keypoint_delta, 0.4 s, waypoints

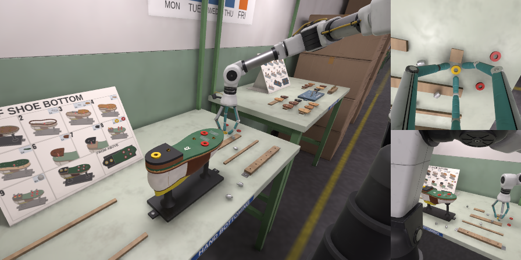R 178 471 931, 1 100 0, 89 0 47, 32, tips 0 -22 199, 20 12 199, -20 11 199. Base. Camera 482, 2 45 89, 100 -5 0

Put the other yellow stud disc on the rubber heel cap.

R500501500508499505492499497t500505500i496498500m504498500 B500500500
